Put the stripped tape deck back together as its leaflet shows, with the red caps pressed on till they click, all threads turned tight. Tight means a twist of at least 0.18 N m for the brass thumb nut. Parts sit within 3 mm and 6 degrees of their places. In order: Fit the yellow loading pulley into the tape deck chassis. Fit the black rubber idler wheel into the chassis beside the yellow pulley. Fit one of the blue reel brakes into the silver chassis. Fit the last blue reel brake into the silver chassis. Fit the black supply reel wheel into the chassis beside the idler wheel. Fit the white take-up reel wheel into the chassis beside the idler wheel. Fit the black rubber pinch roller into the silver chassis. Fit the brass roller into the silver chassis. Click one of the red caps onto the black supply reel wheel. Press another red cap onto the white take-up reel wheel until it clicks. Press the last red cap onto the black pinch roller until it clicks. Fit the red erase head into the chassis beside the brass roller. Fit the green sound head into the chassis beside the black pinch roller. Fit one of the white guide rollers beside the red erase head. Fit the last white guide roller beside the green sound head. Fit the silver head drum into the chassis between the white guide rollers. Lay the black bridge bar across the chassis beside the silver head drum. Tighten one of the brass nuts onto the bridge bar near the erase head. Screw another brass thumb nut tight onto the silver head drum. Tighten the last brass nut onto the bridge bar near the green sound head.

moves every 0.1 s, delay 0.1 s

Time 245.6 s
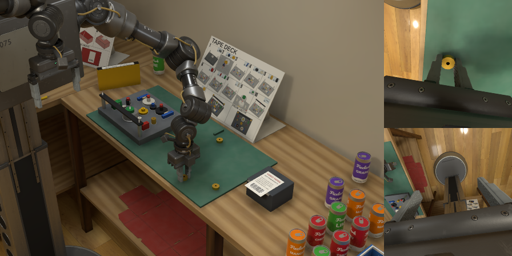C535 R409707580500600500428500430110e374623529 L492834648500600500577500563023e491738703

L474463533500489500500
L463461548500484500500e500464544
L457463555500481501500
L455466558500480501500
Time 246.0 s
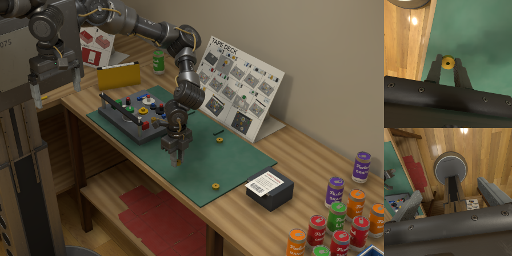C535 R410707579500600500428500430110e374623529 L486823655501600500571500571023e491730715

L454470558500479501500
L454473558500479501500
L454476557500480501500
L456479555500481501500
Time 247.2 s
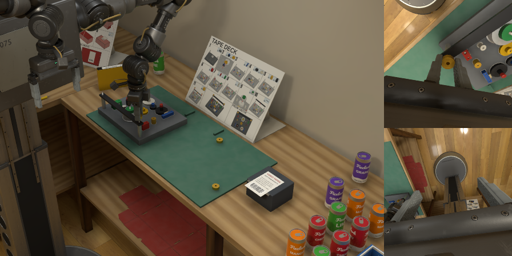C535 R409707580500600500428500430110e374623529 L449806704500600500519500598023e486693740

L499500500
L499501500
L500502500
L500504500
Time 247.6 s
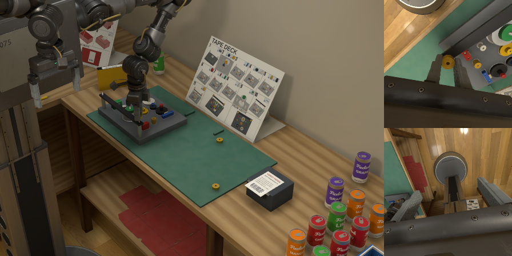C535 R409707580500600500428500430110e374623529 L449806704500600500519500598023e486694740

L500505500
L499506500
L500506499
L500504499
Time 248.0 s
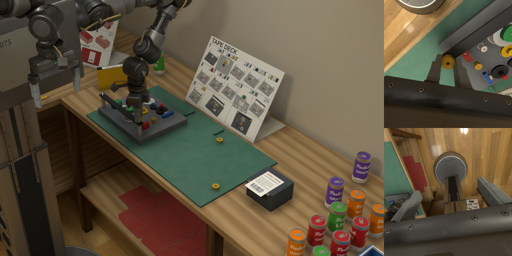C535 R409707580500600500428500430110e374623529 L449808704500600500519500598023e485695741

L500502500
hold
hold
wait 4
L500500500499514500500
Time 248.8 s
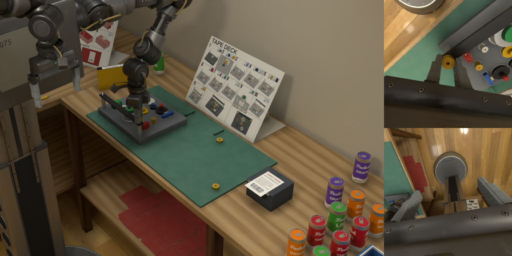C535 R409707580500600500428500430110e374623529 L449809704500600500519500598023e485696741

L500500500499530500500
L500500500499548500500
L500500500500559500500
L500500500500564500500
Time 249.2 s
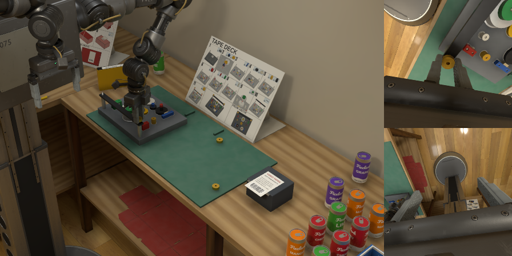C535 R409707580500600500428500430110e374623529 L449809704500600500550500586023e485696741

L500500500499566500500
L500500500499566500500
L500500500500566500500
L500500500500566500500
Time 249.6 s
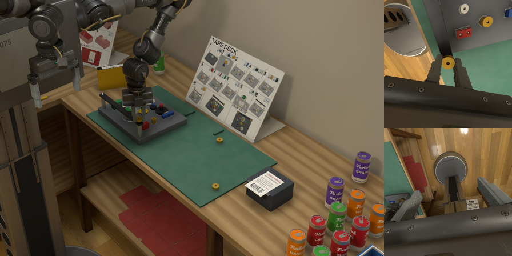C535 R409707580500600500428500430110e374623529 L449809704500600500600500509023e485696741

L500500500500566500500
L500500500500566500500
L501500500500567500500
L501500500500566500500
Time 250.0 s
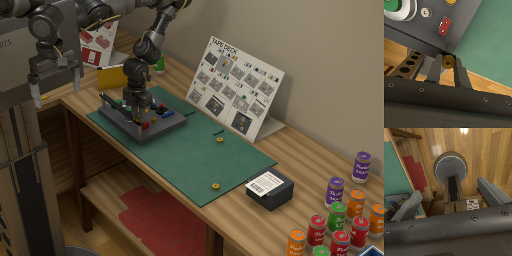C535 R409707580500600500428500430110e374623529 L449809704500600500579500438023e485696741

L501500500500567500500
L501500500500567500500
L501500500500566500500
L501500500500567500500
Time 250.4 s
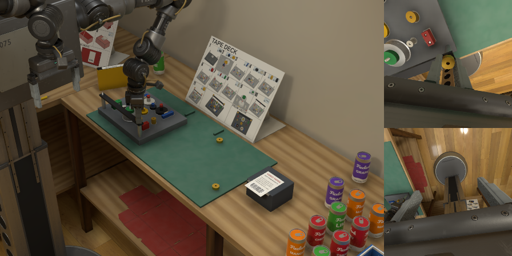C535 R409707580500600500428500430110e374623529 L449809704500600500504500400023e485696741

L501500500500566500500
L500500500500567500500
L500500499499566500500
L500500499499566500500
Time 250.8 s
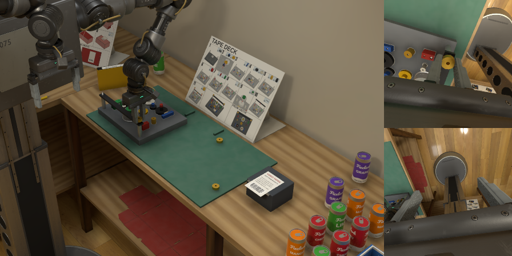C535 R409707580500600500428500430110e374623529 L449809704500600500426500432023e485696741

L500500499500566500500
L500500499500567500500
L500500499500562500500
L500500499499542500500
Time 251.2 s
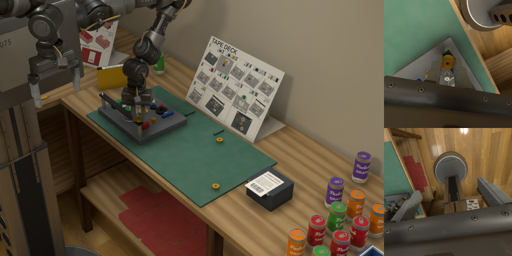C535 R409707580500600500428500430110e374623529 L449809704500600500403500523023e485696741

L500500499499520500500
hold
hold
hold
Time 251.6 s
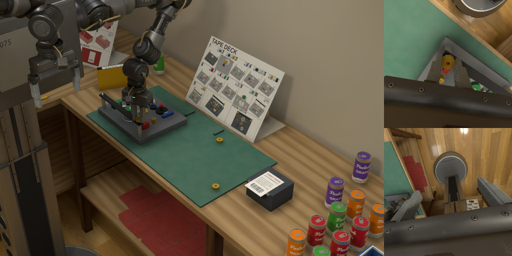C535 R409707580500600500428500430110e374623529 L449809704500600500412500548023e485696741

L500501500500494500511
L500501500500485500500
L500500500500466500500
L500500500500447500500
L500500500500434500500
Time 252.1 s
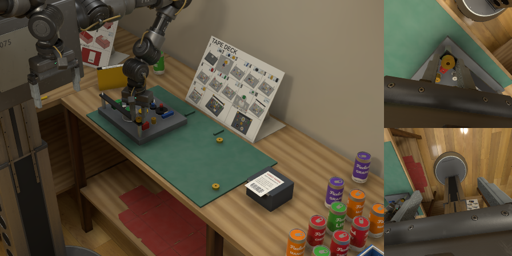C535 R409707580500600500428500430110e374623529 L449810704500600500405500531034e485696741

L500500500500431500500
L500500500500432500500
L500500500500431500500
L500500500500431500500
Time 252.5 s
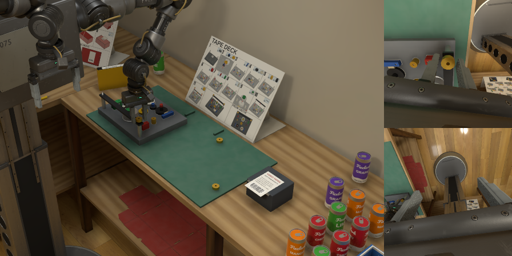C535 R409707580500600500428500430110e374623529 L449810704500600500410500457034e485696741

L500500500500431500500
L500500500500432500500
L500499500500432500500
L499499500500431500500
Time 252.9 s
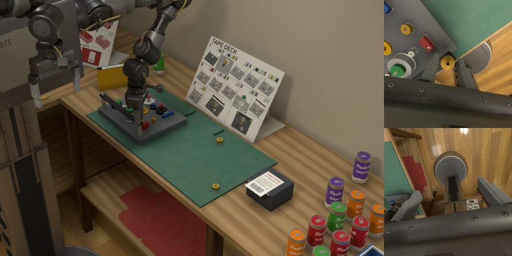C535 R409707580500600500428500430110e374623529 L449810704500600500478500403034e485696741

L499499500500431500500
L499500500500432500500
L500500500500432500500
L500500500500432500500
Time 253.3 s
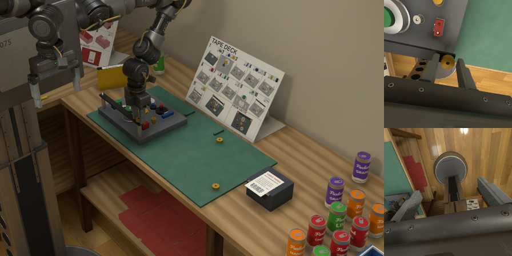C535 R409707580500600500428500430110e374623529 L449809704500600500562499422034e485696741

L500500500500432501500
L500500500500432501500
L500500500500431500500
L500500500500431500500
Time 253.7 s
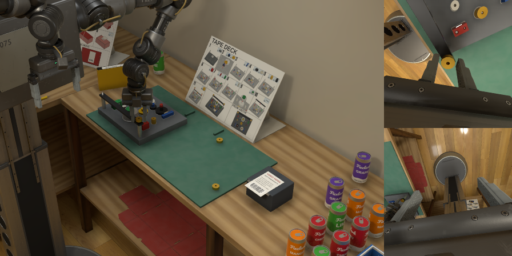C535 R409707580500600500428500430110e374623529 L449809704500600500600500499034e485696741

L499500500500431500500
L500500500500432500500
L500499500500431500500
L500499500500431500500
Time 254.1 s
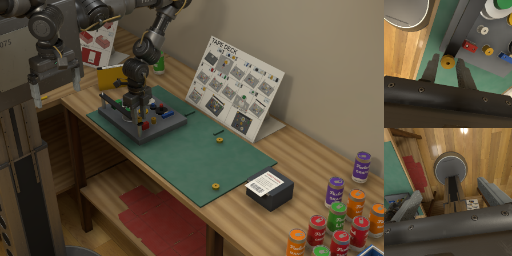C535 R409707580500600500428500430110e374623529 L449810704500600500563500578034e485696741

L500500500500435500500
L500500500500456500500
hold
L500500500500495500500
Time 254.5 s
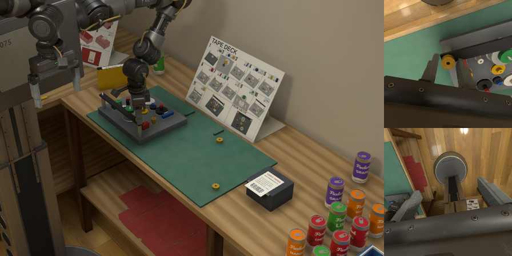C535 R409707580500600500428500430110e374623529 L449809704500600500483500598034e485696741

hold
hold
hold
L499499500500502500466
L499499500500504500500
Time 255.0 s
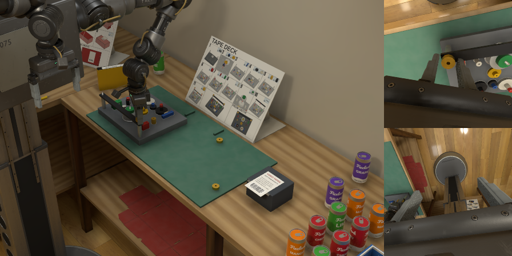C535 R409707580500600500428500430110e374623529 L449810704500600500473500596034e485696741

L499500500500509500500
L500500500500517500500
L500500500500536500500
L500500500500553500500
